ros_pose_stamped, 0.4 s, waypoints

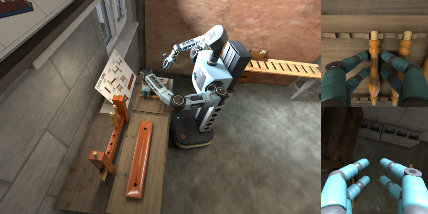R 270 -440 741, 45 0 -89, 0 -100 0, 19, tips 18 -18 131, 19 18 131, -19 17 131, -19 -17 131. L 507 5 833, 0 0 -100, -27 -96 0, 22, tips 19 19 131, 19 -19 131, -19 -19 131, -19 20 131. Base. Camera 573 805 1742, -14 -59 -80, -99 16 5
right_pose: {position: {x: 0.2698, y: -0.4397, z: 0.7406}, orientation: {x: -0.973, y: 0.001, z: -0.229, w: 0.001}}
right_gripper: {position: 0.0192}
right_thumb: {thumb_x: 0.0183, thumb_y: -0.0178, thumb_z: 0.1315}
right_index: {index_x: 0.0186, index_y: 0.0175, index_z: 0.1313}
right_middle: {middle_x: -0.0186, middle_y: 0.0173, middle_z: 0.1311}
right_ring: {ring_x: -0.0186, ring_y: -0.0174, ring_z: 0.1309}
left_pose: {position: {x: 0.5071, y: 0.0046, z: 0.8328}, orientation: {x: 0.990, y: -0.139, z: 0.001, w: 0.000}}
left_gripper: {position: 0.0223}
left_thumb: {thumb_x: 0.0186, thumb_y: 0.0193, thumb_z: 0.1309}
left_index: {index_x: 0.0186, index_y: -0.0192, index_z: 0.1307}
left_middle: {middle_x: -0.0186, middle_y: -0.0194, middle_z: 0.1310}
left_ring: {ring_x: -0.0186, ring_y: 0.0197, ring_z: 0.1307}
base: {forward: 0.0000, left: 0.0000, turn_left: 0.000}

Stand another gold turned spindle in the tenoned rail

right_thumb: {thumb_x: 0.0183, thumb_y: -0.0176, thumb_z: 0.1319}
right_index: {index_x: 0.0186, index_y: 0.0178, index_z: 0.1314}
right_middle: {middle_x: -0.0186, middle_y: 0.0172, middle_z: 0.1312}
right_ring: {ring_x: -0.0186, ring_y: -0.0181, ring_z: 0.1306}
left_pose: {position: {x: 0.5071, y: 0.0043, z: 0.8325}, orientation: {x: 0.990, y: -0.139, z: 0.001, w: 0.000}}
left_gripper: {position: 0.0075}
left_thumb: {thumb_x: 0.0187, thumb_y: 0.0104, thumb_z: 0.1309}
left_index: {index_x: 0.0186, index_y: -0.0124, index_z: 0.1307}
left_middle: {middle_x: -0.0186, middle_y: -0.0126, middle_z: 0.1310}
left_ring: {ring_x: -0.0186, ring_y: 0.0128, ring_z: 0.1307}
base: {forward: -0.0001, left: -0.0001, turn_left: 0.000}
